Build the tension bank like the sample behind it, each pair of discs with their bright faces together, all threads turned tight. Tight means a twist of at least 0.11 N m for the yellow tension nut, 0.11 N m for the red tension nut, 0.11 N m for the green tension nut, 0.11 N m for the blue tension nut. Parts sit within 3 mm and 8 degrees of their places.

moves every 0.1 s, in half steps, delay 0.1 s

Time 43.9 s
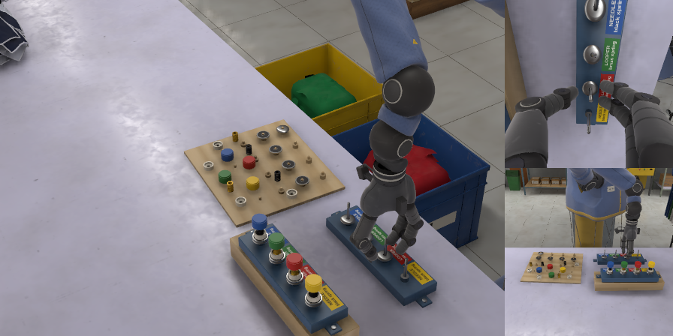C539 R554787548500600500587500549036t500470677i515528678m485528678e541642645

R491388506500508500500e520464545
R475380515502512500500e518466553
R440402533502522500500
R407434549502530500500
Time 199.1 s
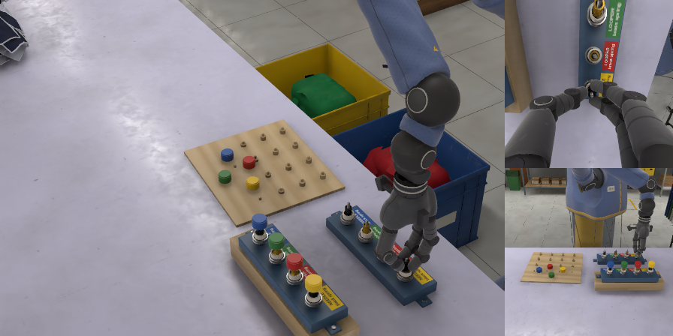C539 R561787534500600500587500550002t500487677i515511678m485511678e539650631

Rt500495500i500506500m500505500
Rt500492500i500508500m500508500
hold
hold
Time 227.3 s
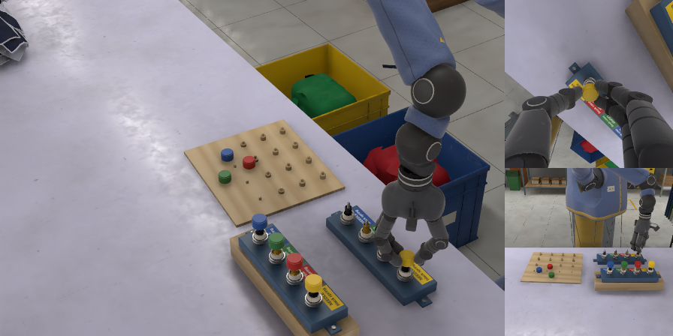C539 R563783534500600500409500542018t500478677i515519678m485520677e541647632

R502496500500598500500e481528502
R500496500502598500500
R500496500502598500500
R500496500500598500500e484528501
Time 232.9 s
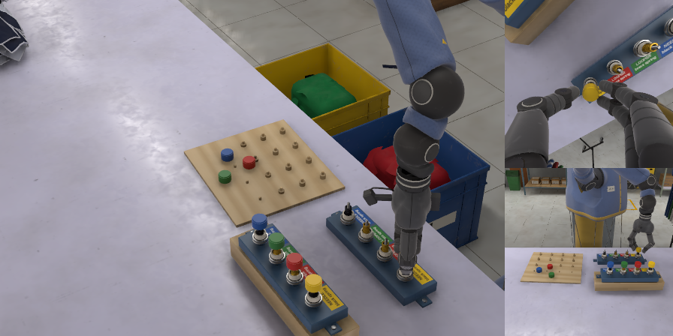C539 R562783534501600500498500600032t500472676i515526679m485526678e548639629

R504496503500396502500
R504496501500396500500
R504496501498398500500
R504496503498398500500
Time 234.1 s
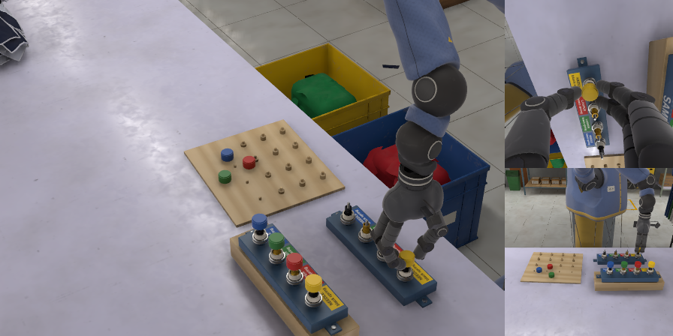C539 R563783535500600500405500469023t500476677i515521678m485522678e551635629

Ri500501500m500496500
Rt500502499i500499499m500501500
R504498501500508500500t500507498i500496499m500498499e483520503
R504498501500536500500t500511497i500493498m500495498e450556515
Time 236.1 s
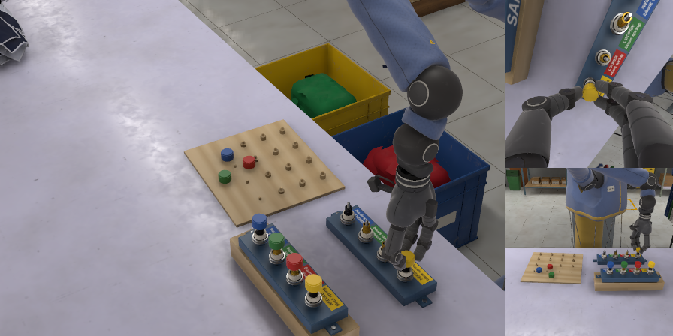C539 R562783534500600500576500565018t500479676i515519678m485520678e533660634

R502496502500598500500e487522504
R502496502500600500500
R502496502502600500500e488524500
R502496502502600500500
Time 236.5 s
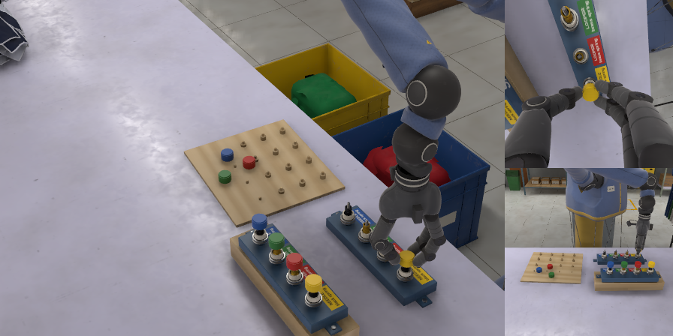C539 R562783534500600500600500490018t500479676i515519678m485520678e531663635

R502496502500598500500
R504496503500600500500e489520502
R504496503500600500500
R504496501500598500500e490522500
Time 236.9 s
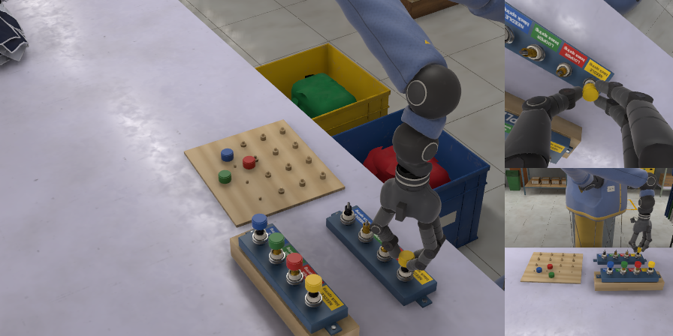C539 R562783535500600500568500427018t500479676i515519678m485520678e529666635

R504496501500598500500
R502496500500596500500
R504496501500594500500e504494499
R504496501500594500500
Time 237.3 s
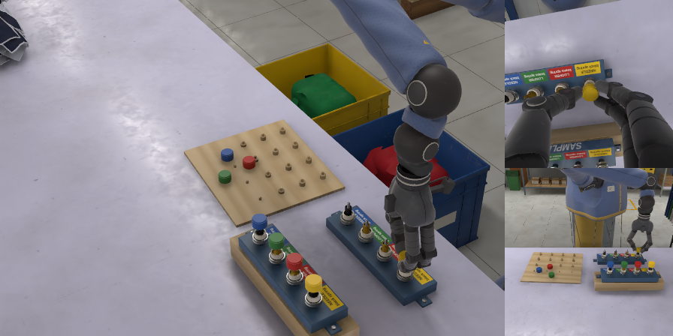C539 R562783535500600500514500401018t500479676i515519678m485520677e529667635

R502496500500596500500
R502496500500588500500t500506498i500494498m500495499e500502498
R502496500500568500500t500501500i500499500m500499500e509482496
R502496500500544500500t500499500i500501500m500502500
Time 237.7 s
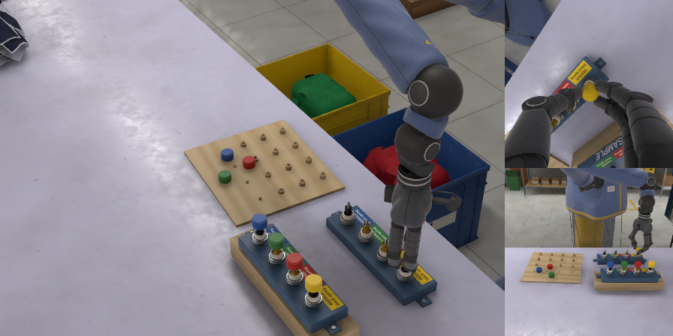C539 R563783535500600500455500411019t500478677i515519678m485519678e530666635

R502496500500522500500t500498500i500503500m500503500
Rt500497500i500504500m500504500
Ri500504500m500504500
Rt500498499
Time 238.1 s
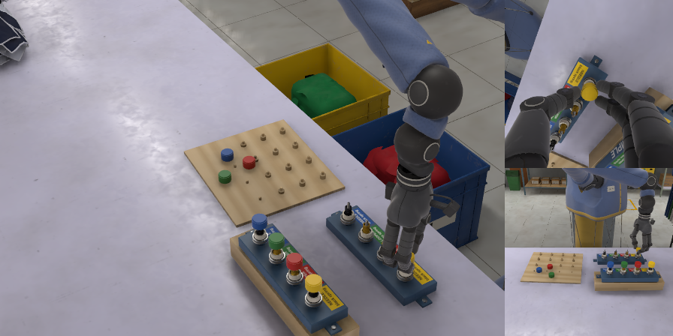C539 R562783535500600500446500416026t500474677i515523678m485523678e530665635

Ri500503500
R504496501500486500500t500499500m500501500
R502496502500456500500m500501500
R502496502500428500500
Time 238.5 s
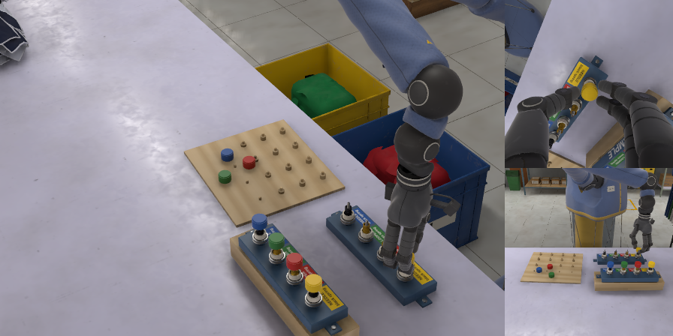C539 R562783535500600500458500409030t500473676i515526678m485525678e530664635

R502498502500410500500
R502496500498404500500e506490499
R500496500498402500500
R500496500500400502500
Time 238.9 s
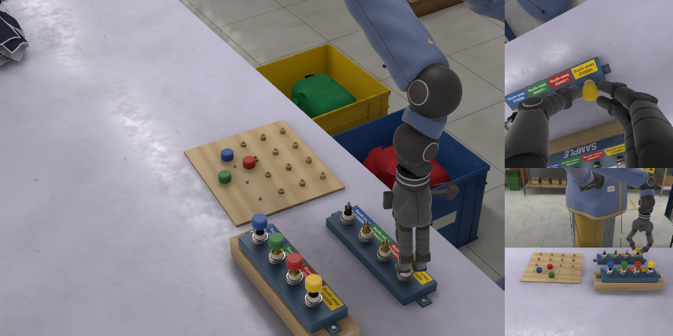C539 R562783535501600500524500403030t500473677i515526678m485525678e532660635

R502496500500400502500e507488493
R504496499500402500500
R502498500500402500500e515476495
R500498500498402500500
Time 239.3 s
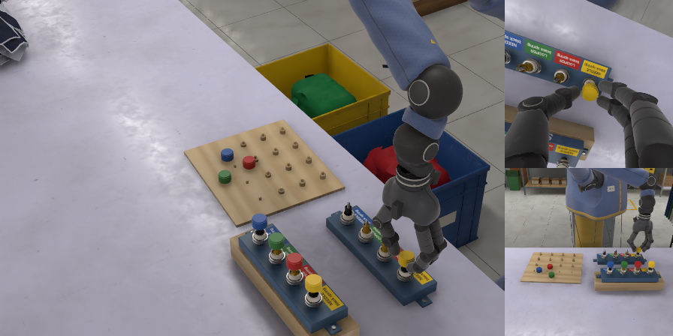C539 R562783535500600500582500443030t500473677i515526678m485525678e535655634

R502496498498400500500
R502496498500400500500
R502496498500402502500
R504496499498402502500
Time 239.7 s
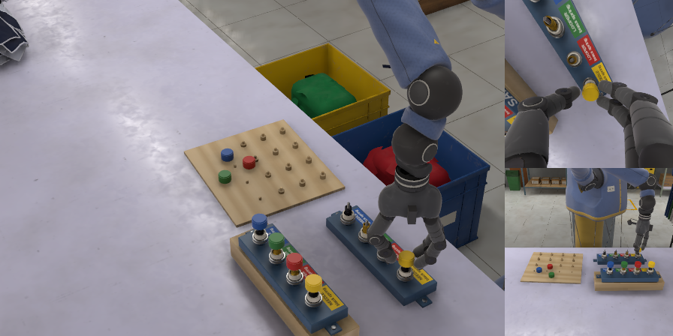C539 R562783534500600500598500520030t500473677i515526678m485525678e539649632

R504496501498400500500
R504496501500398500500e512486492
R504496499500398502500
R504498501500398502500
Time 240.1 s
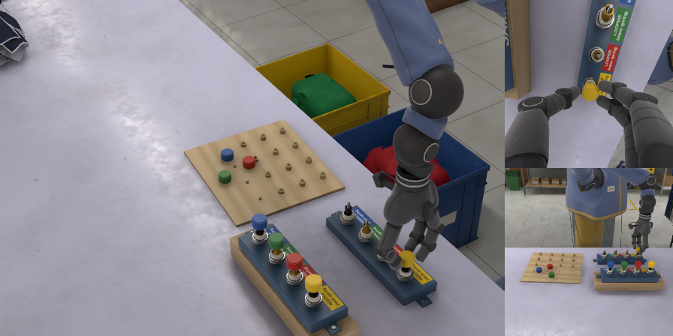C539 R562783534500600500559500581030t500473677i515526678m485525678e543645631

R504496501498396500500
R506496501498396500500
R506496501498396500500
R506498501500396500500e519482487
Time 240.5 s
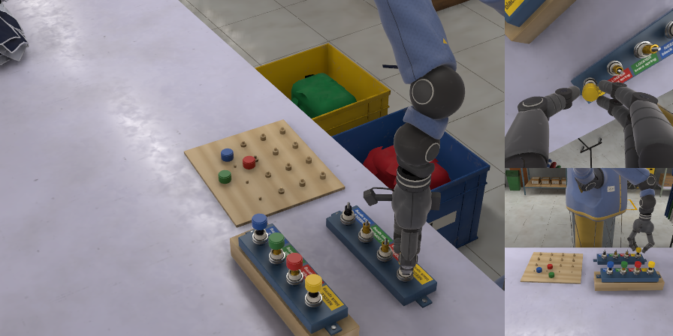C539 R563783534500600500487500599030t500473677i515526678m485525678e548639629

R504496501500398500500
R504496501500398502500
R504496503498396502500
R505496503498396500500e518484491
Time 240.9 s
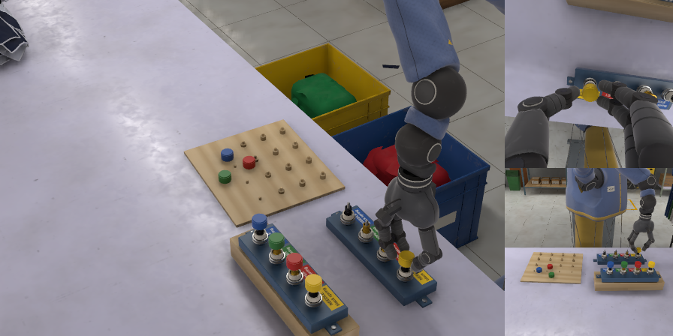C539 R563783534500600500423500564030t500473677i515526678m485525678e554633627

R503496505500400500500e507494493
R501496504500400500500e501500496
R502498502500400500500e496504497
R502498502498408500500t500505500i500494500m500496501e490510500
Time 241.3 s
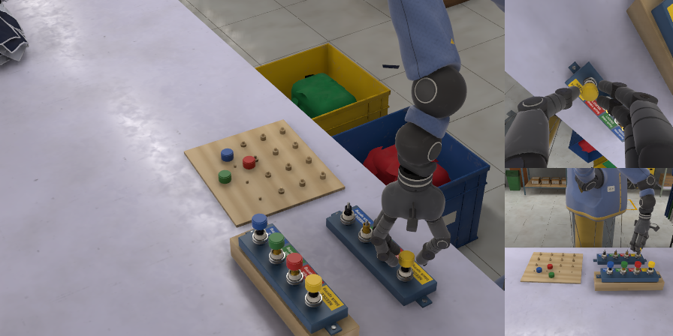C539 R563783534500600500400500505030t500473677i515526678m485525678e555631627

R504496503498430500500e474526509
R504496503500454500500t500505500m500495500e463536511
R502498502500478500500t500500499i500494500m500494500
R502498500t500499500i500499500m500494500
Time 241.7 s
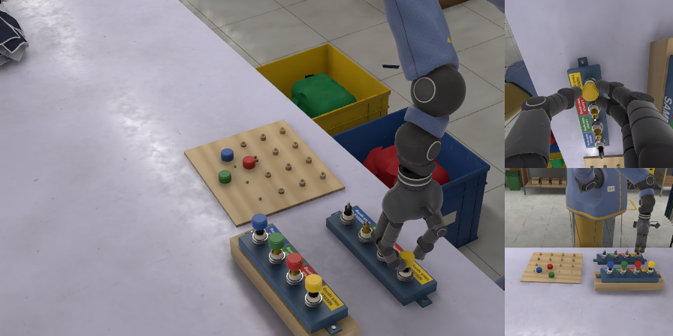C539 R563783535501600500405500468022t500476677i515520679m485520679e551636629

Rt500506498i500496499m500497499
Rt500515496i500492497m500493497
R504498501500510500500t500520493i500487495m500488495e481522502
R504498501500540500500t500514495i500490496m500490496e451558513
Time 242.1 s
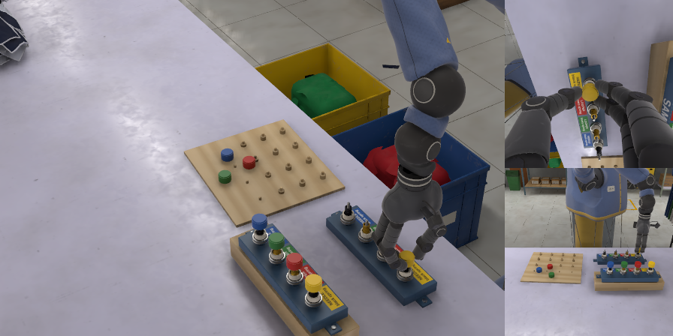C539 R563783535500600500404500471018t500479676i515519678m485520678e550637629

R500496500500570500500t500514495i500489496m500489496e446564514
R500496500500588500500t500515494i500488495m500488495
R502496498502596500500t500518493i500487495m500487495e478532500
R502496498502600500500t500520492i500486495m500486495
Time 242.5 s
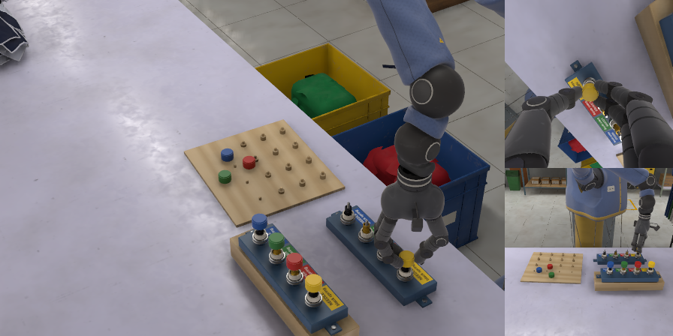C539 R563784534501600500407500537017t500479676i515518678m485519678e542646632

R500496498500600500500
R500496498500598502500e481528502
R500496500502598500500
R500496500502600500500
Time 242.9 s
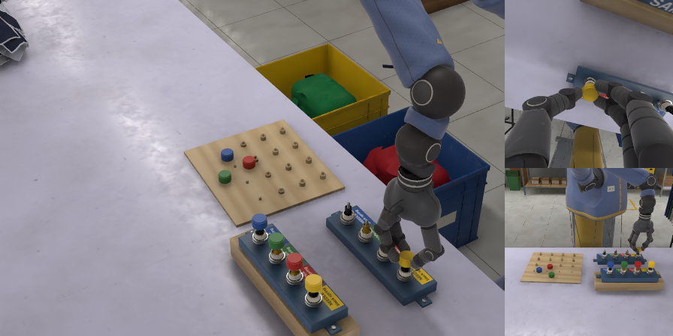C539 R563783534500600500446500584017t500479676i515518678m485519678e538651632

R500496500500600500500e484526501
R500496500500600500500
R500496502500598500500e485526501
R500496502502598500500
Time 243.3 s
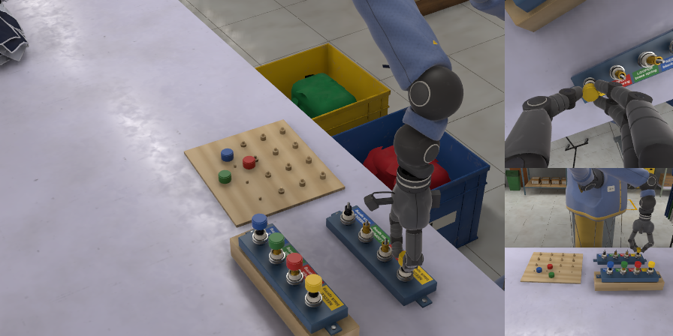C539 R562784534501600500516500599017t500479676i515518678m485519678e535655633

R500496502502600500500e485526501
R500496502500600500500
R500496502500598502500
R502496502502598500500e488524500
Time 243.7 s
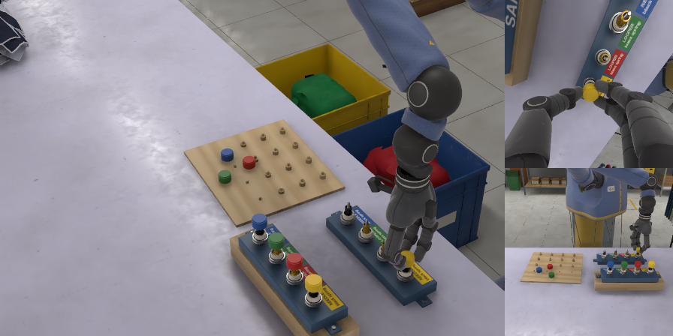C539 R562784534500600500577500564017t500480676i515519678m485519678e533659634

R502496502502600500500
R502496502500600500500
R502496502500598500500e487522504
R504496503500598500500
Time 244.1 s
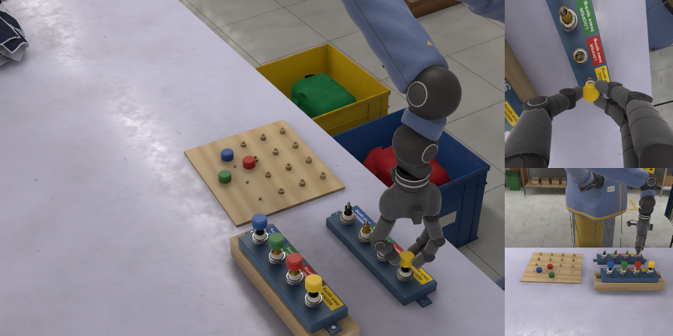C539 R562784534500600500600500498017t500480676i515519678m485519678e531663635

R504496503500600500500e489522502
R504496503500600500500
R504496503502600500500e490522500
R504496501502600500500
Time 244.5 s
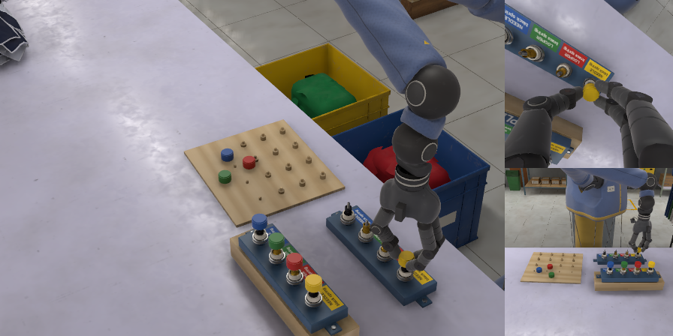C539 R562784535500600500574500432017t500480676i515519678m485519678e529667635

R504496501500600500500
R504494501500598500500
R502494498500594500500e502494498
R500494498500594500500i500488495m500484494
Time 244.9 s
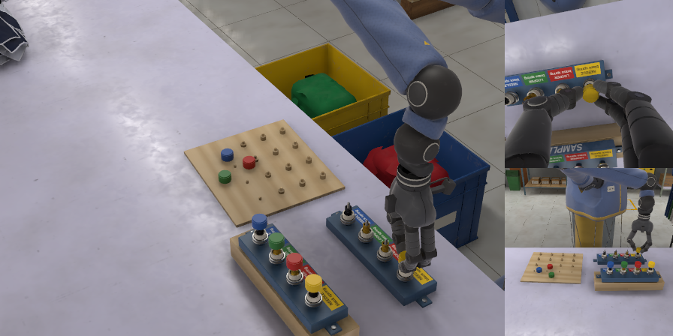C539 R563784535500600500505500400016t500480676i515517678m485520678e529668635

R500494498500598500500
R500494500500590500500e500502500
R500494500500570500500e513476498
R498494500500546502500e517466497
